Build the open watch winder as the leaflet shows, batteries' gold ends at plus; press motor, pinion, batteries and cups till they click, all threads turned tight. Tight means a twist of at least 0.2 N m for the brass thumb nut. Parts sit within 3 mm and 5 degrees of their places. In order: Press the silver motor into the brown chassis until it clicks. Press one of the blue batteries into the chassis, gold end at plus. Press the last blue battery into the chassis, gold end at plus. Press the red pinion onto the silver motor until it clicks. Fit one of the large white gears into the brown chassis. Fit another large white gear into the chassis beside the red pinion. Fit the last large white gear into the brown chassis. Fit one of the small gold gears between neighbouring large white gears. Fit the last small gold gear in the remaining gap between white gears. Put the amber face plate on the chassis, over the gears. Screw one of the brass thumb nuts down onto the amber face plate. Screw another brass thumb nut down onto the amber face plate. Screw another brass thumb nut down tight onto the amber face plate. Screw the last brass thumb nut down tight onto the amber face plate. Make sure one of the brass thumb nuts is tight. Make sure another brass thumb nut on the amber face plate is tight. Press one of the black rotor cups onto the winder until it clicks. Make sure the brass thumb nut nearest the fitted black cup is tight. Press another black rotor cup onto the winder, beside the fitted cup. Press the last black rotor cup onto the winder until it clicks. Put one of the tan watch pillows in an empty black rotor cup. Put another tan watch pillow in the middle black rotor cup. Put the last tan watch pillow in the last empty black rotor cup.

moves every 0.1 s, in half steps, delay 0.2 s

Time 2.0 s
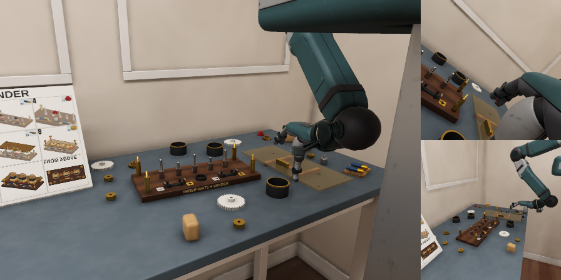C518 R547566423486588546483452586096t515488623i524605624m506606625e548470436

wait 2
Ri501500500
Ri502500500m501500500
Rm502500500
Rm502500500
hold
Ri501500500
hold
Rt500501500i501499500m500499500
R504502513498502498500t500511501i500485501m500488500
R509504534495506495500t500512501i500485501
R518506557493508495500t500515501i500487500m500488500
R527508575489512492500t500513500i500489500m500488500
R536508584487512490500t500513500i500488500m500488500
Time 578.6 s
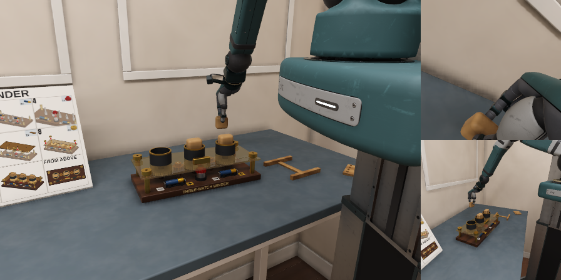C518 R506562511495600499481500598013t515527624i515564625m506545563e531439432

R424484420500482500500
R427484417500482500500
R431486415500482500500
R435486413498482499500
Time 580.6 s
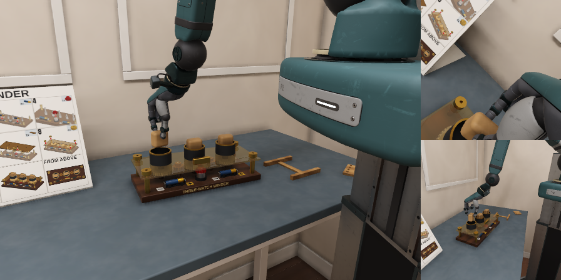C518 R465557445496600496438500579013t515527624i515564625m506545563e507421406

hold
hold
hold
R501508498
R502518497
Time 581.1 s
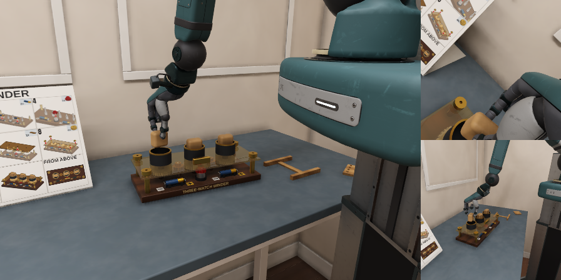C518 R465557446496600496438500579013t515527624i515564625m506545563e507421406

R501526498
R500528500502500501500
R500526500
R501522498
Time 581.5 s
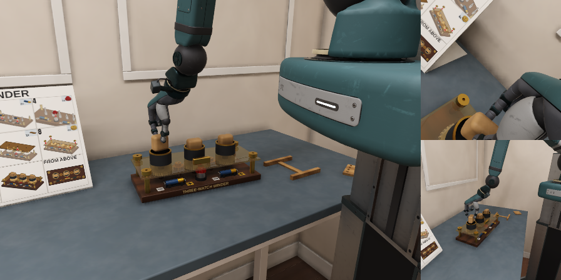C518 R465561445496600496438500579013t515527624i515564625m506545563e505425408

R501518498
R500512500
R500506503496510505500
R503504502492520511500
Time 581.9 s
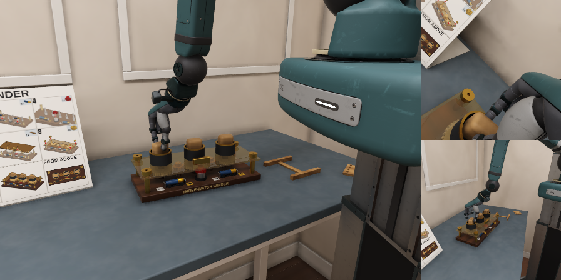C518 R465566445495600497438500579013t515527624i515564625m506545563e504428410

R504504501491524516500
R504504501491524516500
R504502501491524516500
R504502501491524516500
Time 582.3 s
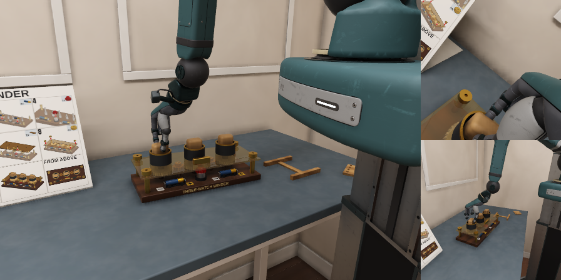C518 R465566446486599493450499586012t515527624i515564625m506545563e504429411

hold
R502502501498506503500
hold
hold
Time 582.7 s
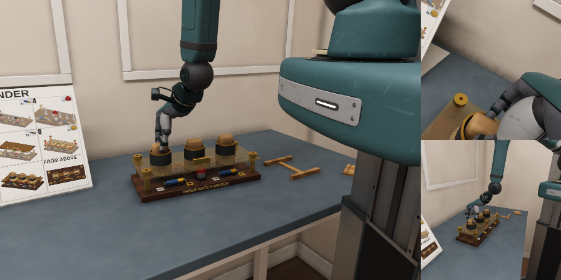C518 R466566446477597491461500592012t515527624i515564625m506545563e504430412

Rt502505499i501495499
R500500500t500502500i500498500
Rt500499500i500501500
R500498500t500497500i500503500
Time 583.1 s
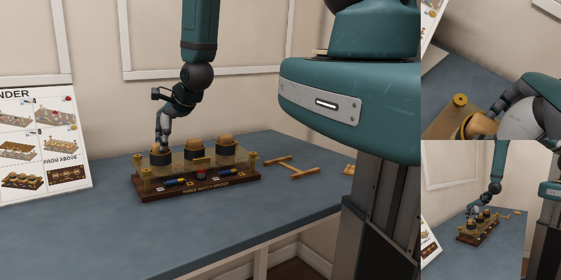C518 R466566446477597490462500592013t515527624i515565625m506545563e504430412

Rt500495500i500505500
R502498501t500493500i500508500m500500502
Rt500496500m500498507
R500498500i500504500m500499509
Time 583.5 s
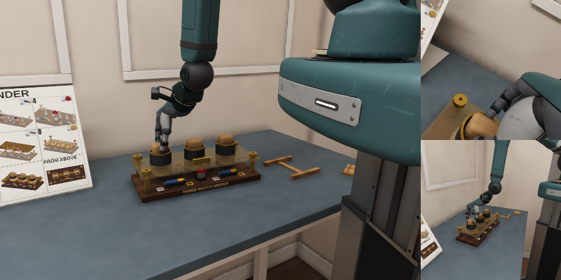C518 R466566446477597490462500592020t515522624i515570625m506545563e504429412

Rm500499507
Rm500501505
R500496500m500500502
R500480500m500500502
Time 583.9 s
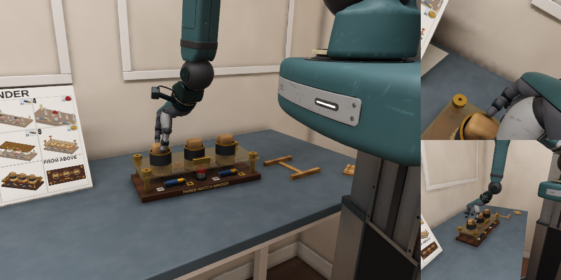C518 R466565446477597491462500592024t514520624i515574625m506543572e504429412

R504460501m500500501
R518442503501500496500
R533434506499498492500
R550436509498498486500
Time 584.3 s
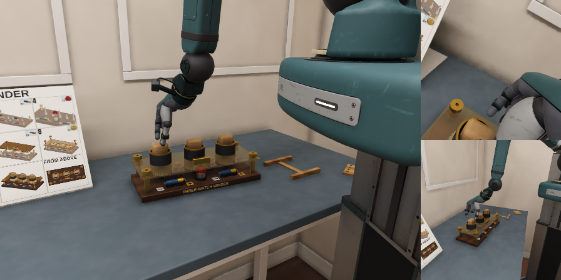C518 R467557446478597491462500592024t515520624i515574625m506543574e508422408

R564440514497498483500
R572442513496498482500
R573444511496498482500
R573444508496496482500
